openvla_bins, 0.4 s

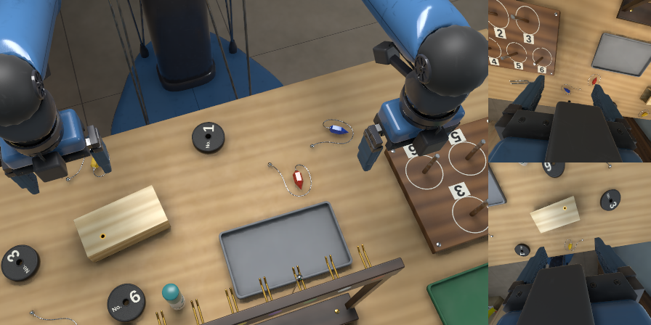R -251 13 763, 0 40 92, -95 28 -12, 94. L 224 -19 776, 0 40 92, -95 29 -12, 94. Base. Camera 883, 0 -40 -92

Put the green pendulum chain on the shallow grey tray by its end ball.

128 128 128 128 128 128 255 128 128 128 128 128 128 255 127 128 128
